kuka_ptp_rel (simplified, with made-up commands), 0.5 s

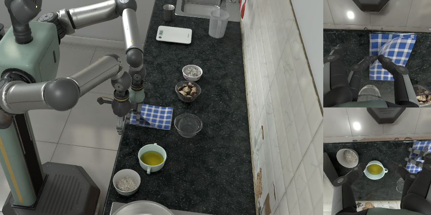R joints 128 29 -115 117 -71 27 82, 458 -131 212, -1 -1 -100, -4 100 -1, 55, tips 0 -37 145, 23 102 129, 0 35 146, -23 101 131. L joints 106 24 -113 108 -69 9 80, 486 96 76, 0 -1 -100, 5 100 -1, 0, tips 0 11 146, 23 -79 144, 0 -6 149, -23 -87 141. Torso joints 734. Camera 668 -1176 1345, -3 72 -69, 99 11 6

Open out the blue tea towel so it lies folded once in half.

R: PTP_REL {A1 -4.92, A2 -7.83, A3 0.49, A4 -3.82, A5 3.28, A6 -3.20, A7 3.90}
R: GRIP(54.9)
L: PTP_REL {A1 5.82, A2 3.25, A3 -2.20, A4 -5.45, A5 -1.39, A6 6.43, A7 -27.02}
L: SET_index({index_x 0.0, index_y 0.9, index_z 0.2})
SET_torso({t1 1.4})
